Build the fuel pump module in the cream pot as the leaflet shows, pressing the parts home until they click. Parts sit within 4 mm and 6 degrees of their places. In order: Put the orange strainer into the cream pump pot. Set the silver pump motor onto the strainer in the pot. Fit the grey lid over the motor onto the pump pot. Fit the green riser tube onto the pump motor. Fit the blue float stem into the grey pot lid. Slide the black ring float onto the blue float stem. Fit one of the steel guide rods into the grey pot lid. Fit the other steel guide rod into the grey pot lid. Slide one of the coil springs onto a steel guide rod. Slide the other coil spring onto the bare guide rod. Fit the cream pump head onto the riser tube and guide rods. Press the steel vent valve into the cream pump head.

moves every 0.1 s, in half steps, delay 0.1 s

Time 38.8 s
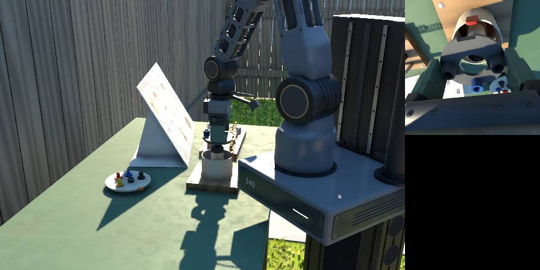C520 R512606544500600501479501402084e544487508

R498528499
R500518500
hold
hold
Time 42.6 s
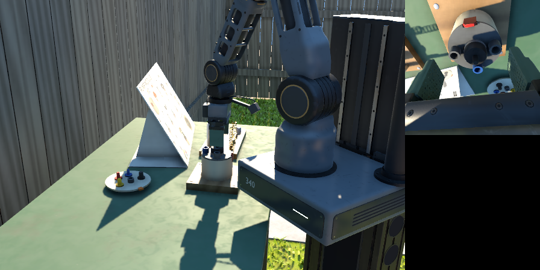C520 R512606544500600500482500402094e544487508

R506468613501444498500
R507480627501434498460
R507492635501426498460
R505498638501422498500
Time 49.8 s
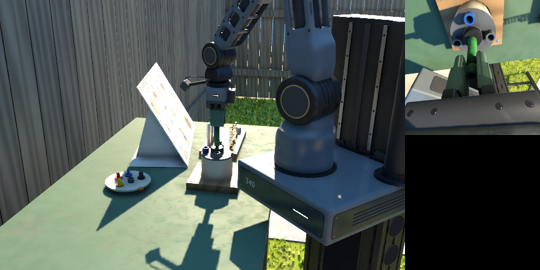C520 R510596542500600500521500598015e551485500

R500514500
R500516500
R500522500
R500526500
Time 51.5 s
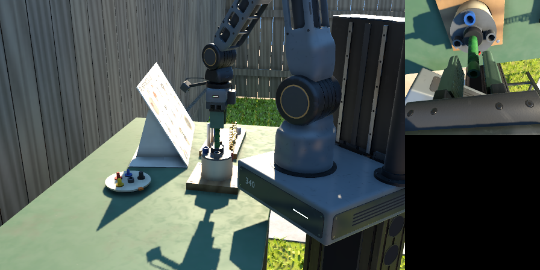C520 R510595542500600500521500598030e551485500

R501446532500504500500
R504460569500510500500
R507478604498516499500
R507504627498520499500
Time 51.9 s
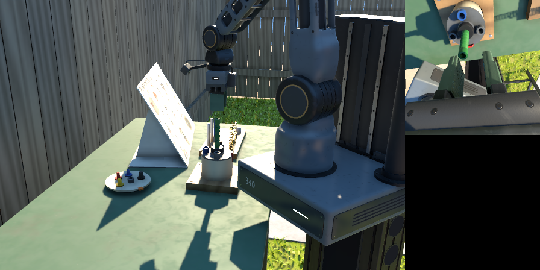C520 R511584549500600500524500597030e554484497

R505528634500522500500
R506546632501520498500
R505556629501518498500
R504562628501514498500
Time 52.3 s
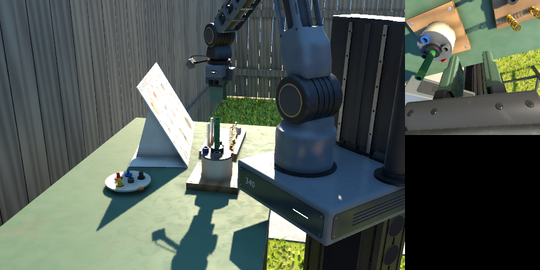C520 R512588575500600499537501593030e545489516

R504564628502510501500
R505566626502508501500
R504566624503506499500
R503564618503504499500
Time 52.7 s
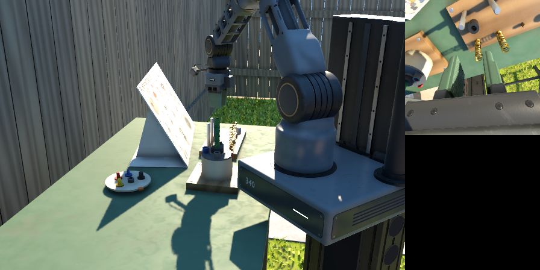C520 R513600601500600499545501589030e540502538

R502558608
R501546584502502501500
R501534558
R501518529
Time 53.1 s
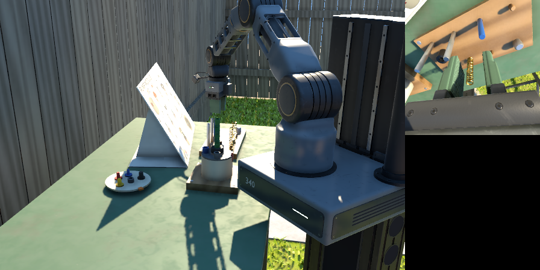C520 R514610623500600499547501588030e537519554

R501508510
hold
hold
R490516505
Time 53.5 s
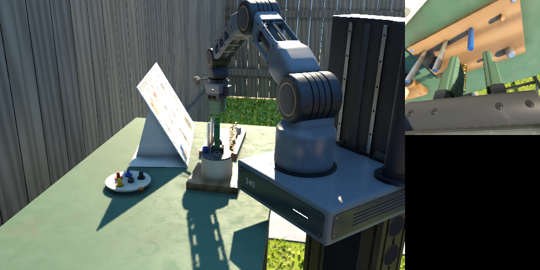C520 R514612627500600500547500588030e537523556

R481528507
R480542506
R488546504
R494544501
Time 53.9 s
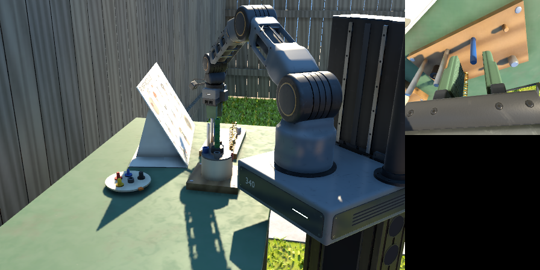C520 R511618628500600500547500588030e535527558

R499536502
R500522500
hold
hold
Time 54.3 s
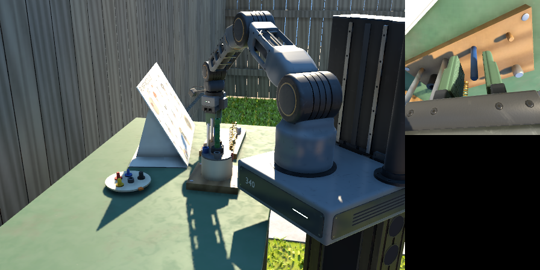C520 R510624628500600500547500588030e535531559

R499502502500500500470
hold
hold
hold
hold
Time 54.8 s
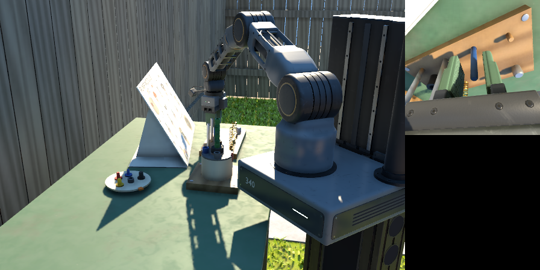C520 R510624628500600500547500588026e534532559

hold
hold
hold
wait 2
R500478500
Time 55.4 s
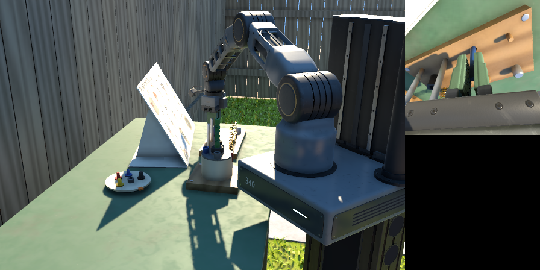C520 R510624628500600500547500588009e534532559

R504448498
R514414490
R524398477500502500500
R531394451500504500500
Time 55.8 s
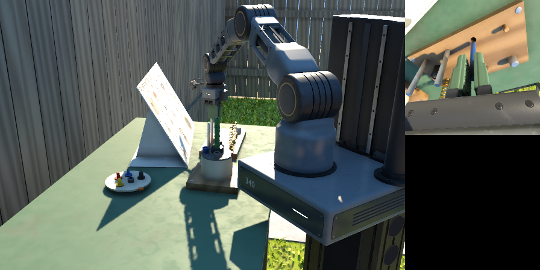C520 R511614627500600500547500588009e536525557

R532404423498506499500
R517424395498506499500
R498446380498506499500
R481468369498506499500
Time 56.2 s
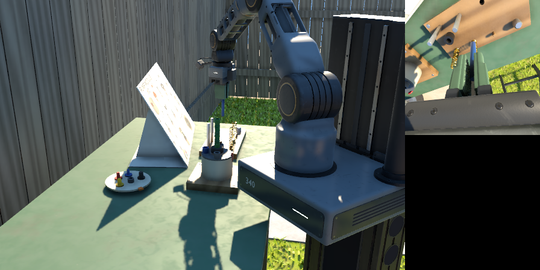C520 R517594613500600500550500587009e541505542

R471482367
R462494367497504501500
R459504367497506501500
R456514368
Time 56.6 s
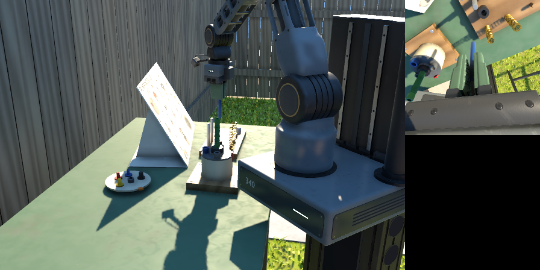C520 R511589586500600500553500585009e543492523

R458520369500504500500
R462526374
R469528385499502502500
R480526412
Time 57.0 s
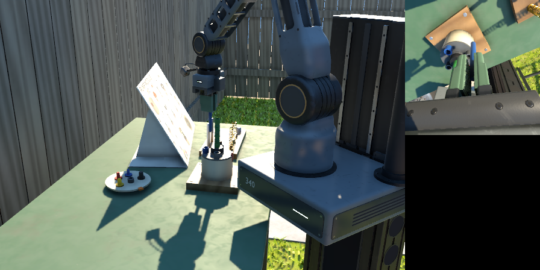C520 R503592559501600501556499583009e544487509

R491522440
R496514469
hold
hold
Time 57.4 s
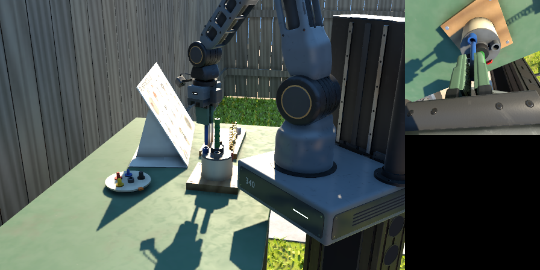C520 R501596545500600500556500583009e545486505

hold
R499504502
R497508505
R496512507
R497514505
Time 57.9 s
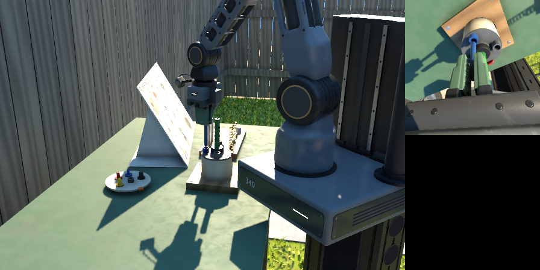C520 R501596545500600500556500583009e544487505

R501512503
R502512501
R502518501
R500522500
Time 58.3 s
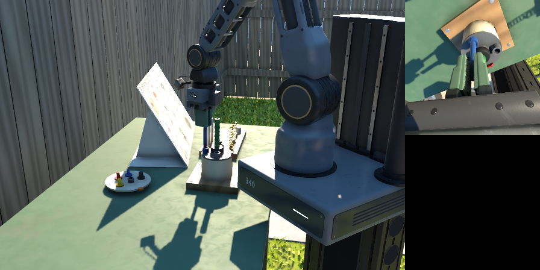C520 R500597546500600500556500583009e543487506

R500526500
R501532498
R503536499
R503540499
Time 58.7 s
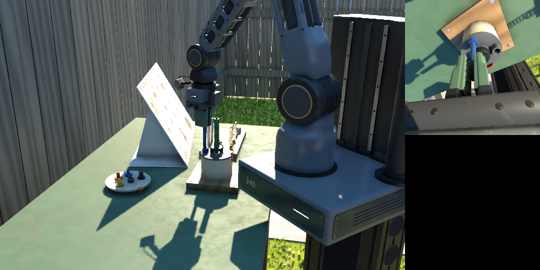C520 R500598546500600500556500583009e543487507

R502542501
R501542503
R498502506
hold
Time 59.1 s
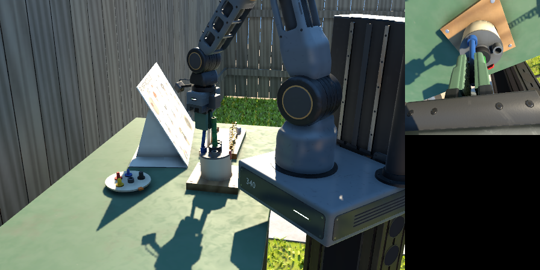C520 R500600545500600501556499583009e541488508

hold
R502504504
hold
hold
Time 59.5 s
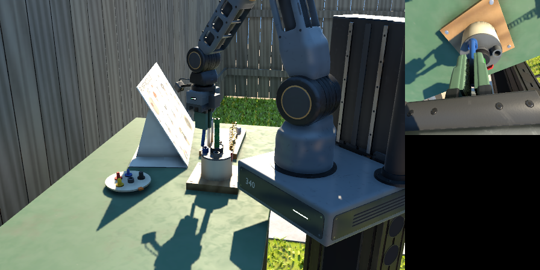C520 R500599547500600500556500583009e542488508

R502486497
R502474501
R502480501
R500494500
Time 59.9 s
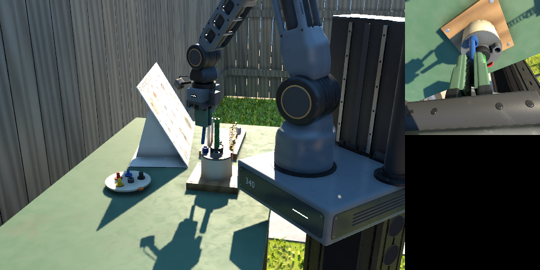C520 R500596546500600500556500583009e544487505

hold
hold
R502506501494500494500
R502510501491500487500
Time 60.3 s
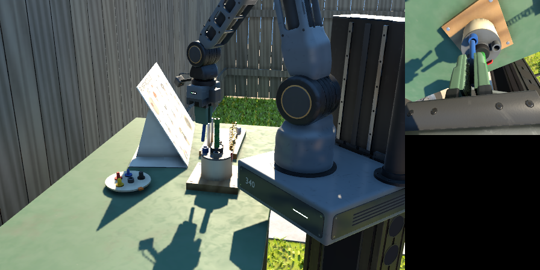C520 R500595546500600500556500583009e545487505

R503514502490500486500
R503512502491500487500
hold
R500504500
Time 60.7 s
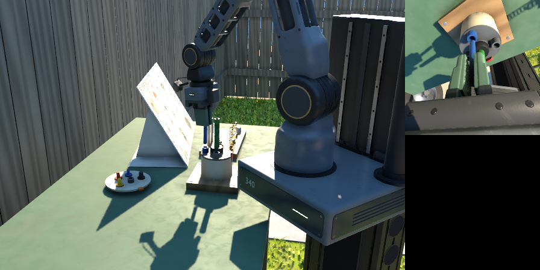C520 R501597546509599494556500583009e541488508

hold
hold
hold
R500508500
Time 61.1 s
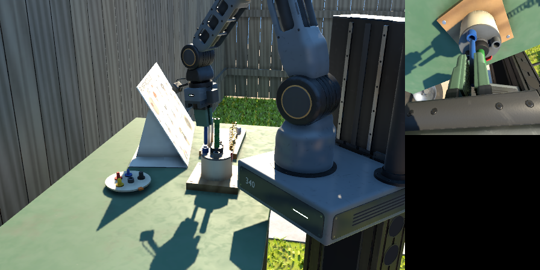C520 R501597546510599493556500583009e540488509

R500512500
R500514500
R502514501
R502514501
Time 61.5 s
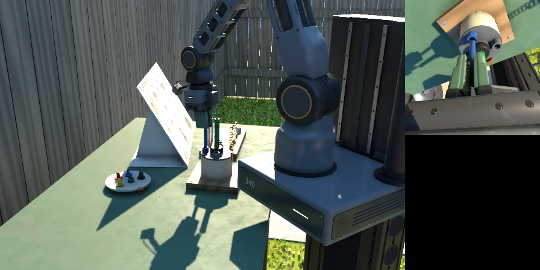C520 R501599546510599493556500583009e539489509

R499514502
R499514502
R500514500
R500512500
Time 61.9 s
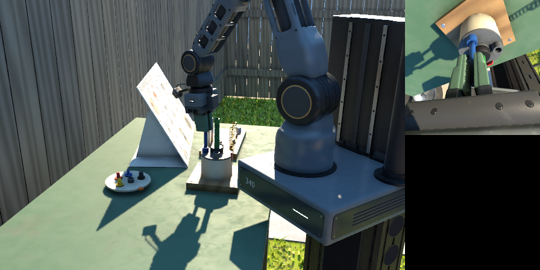C520 R501601546510599493556500583009e538489511

R500512500
R501514503
R501514503
R502514501
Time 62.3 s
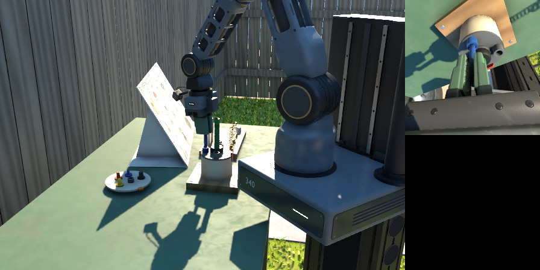C520 R501603546510599493556500583009e537490512

R500518500
R500522500
R502526501
hold
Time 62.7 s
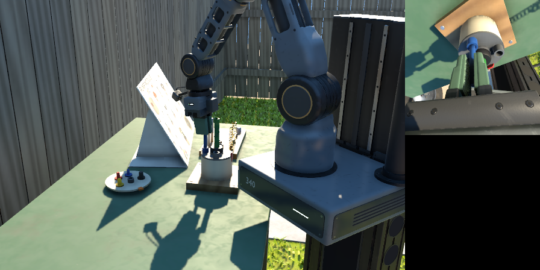C520 R501603546510599493556500583009e536490512

hold
R503514499
R503506499500500500515
R503504499
hold
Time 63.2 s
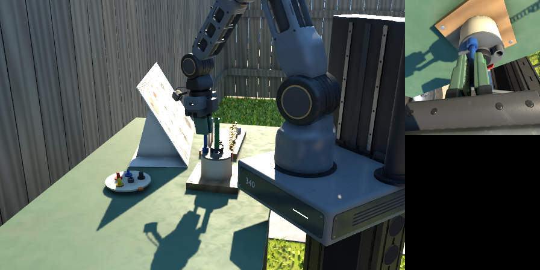C520 R501603546510599493556500583009e537490512

hold
hold
hold
R499498502
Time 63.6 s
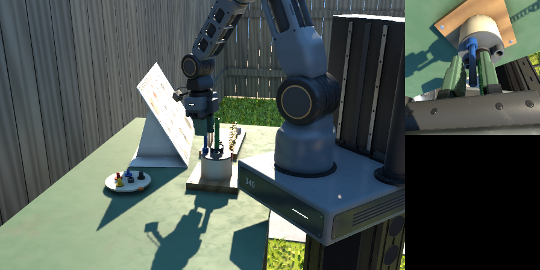C520 R501604546510599493556500583024e537490512

R499478502
R500458500
R500450500
R496452502500504500500
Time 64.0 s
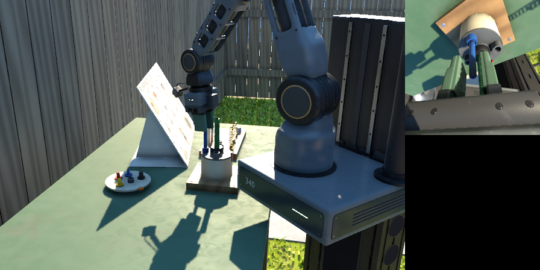C520 R501599546510599493556500583024e539489510

R489456510502520501500
R483458515503538502522
R478456527502556504500
R477456533504568505500
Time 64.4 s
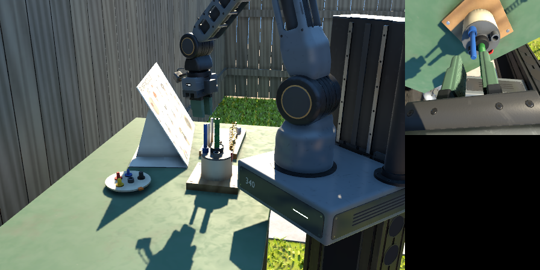C520 R499589547508599493567500574024e543487506

R481462540505576503500
R489472543503580502500
R498484548503580502500
R506496551504580500500
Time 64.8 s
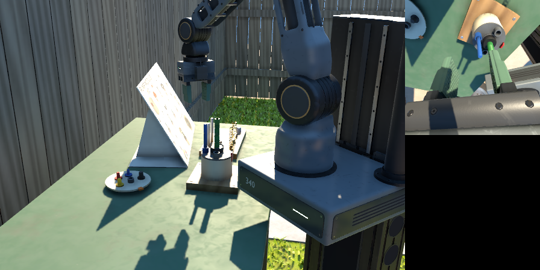C520 R495581555502600494595500531046e544487507

R515508555504580500500
R523520560506580499500
R533532564506580499500
R538544567507580497500
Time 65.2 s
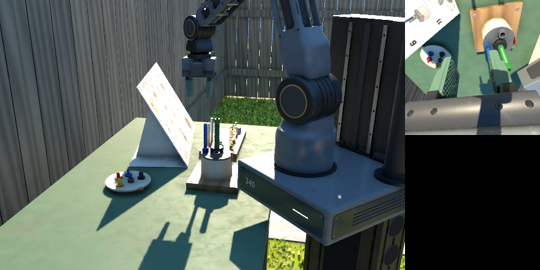C520 R498581566500600497597499474046e543488511

R545558571506578499500
R550570574503578499500
R552582575500580500500
R548586578500580500500
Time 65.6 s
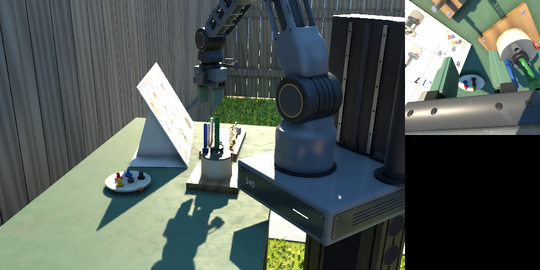C520 R507592580500600500567500426046e541492522

R532580573500576500500
R514568564502568501500
R494544546503552499500
R485524528501534498500
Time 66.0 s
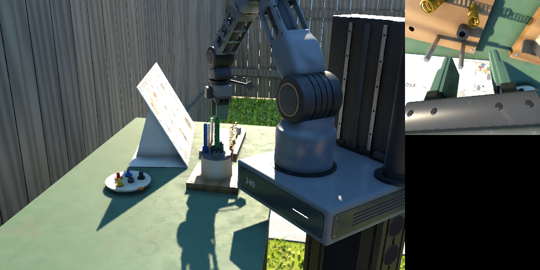C520 R514608595500600499519499402046e539502537

R487508513500518500500
R495504504
hold
hold
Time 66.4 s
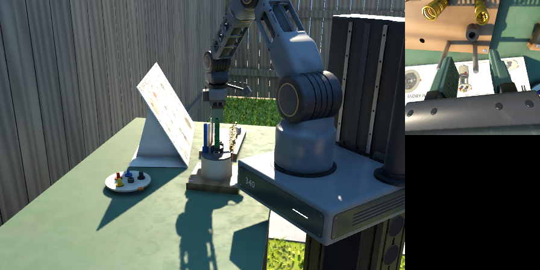C520 R512610599500600499503499400046e537505541

hold
hold
R504524500
R509550501
R513578501
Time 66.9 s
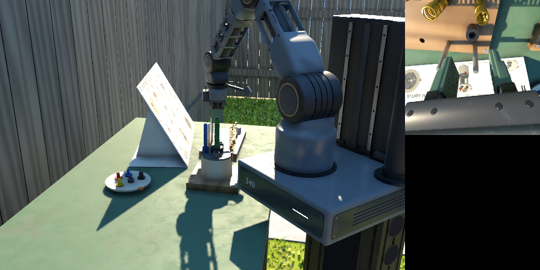C520 R512612598500600500503500400046e537506541

R514588500
R510580499
R504556500
R502530501
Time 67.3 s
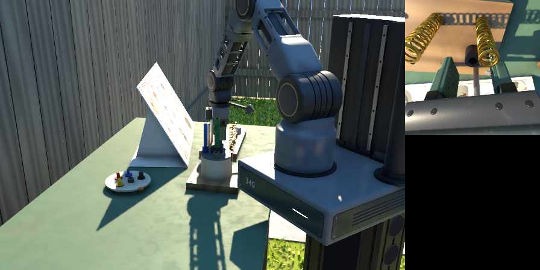C520 R514628598500600499503499400046e535514548

hold
hold
R500500500500500500475
R500502500
hold
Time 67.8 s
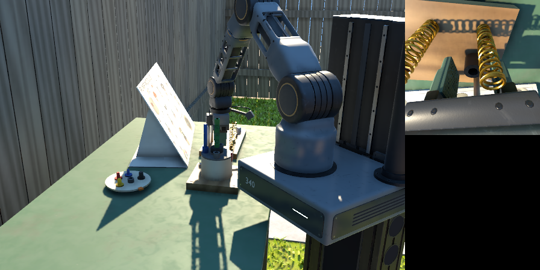C520 R515631598500600499503499400046e535516550

hold
hold
hold
hold
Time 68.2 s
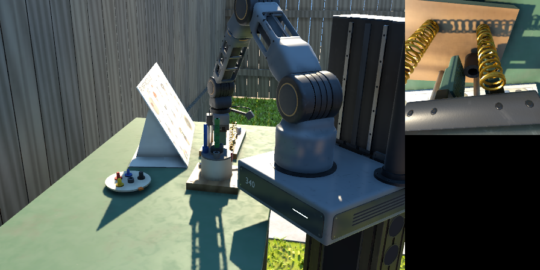C520 R515631598500600499503499400025e535516550

hold
hold
R500502500500500500495
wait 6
R499490497
R499476490502498501500
R498462470502494501500
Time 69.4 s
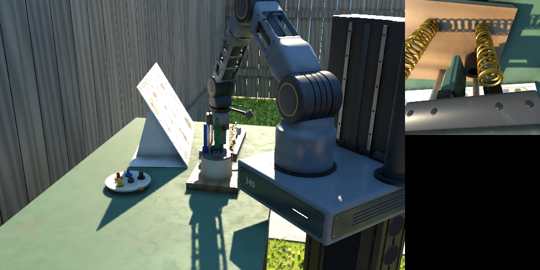C520 R515630598500600500503500400024e535515549

R498452447500488500500
R497436422500476500500
R497420408500462500500
R499410409498444499500
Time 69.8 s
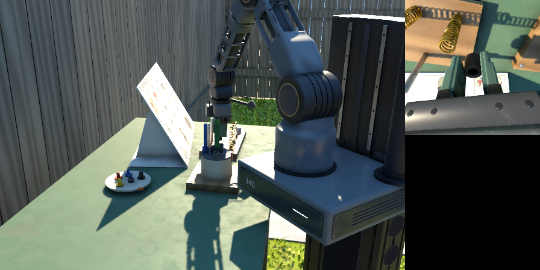C520 R514618586499600501516501401024e537505540

R498406418498430499500
R498412437498422499500
R498422454498418499500
R498434470499416497500
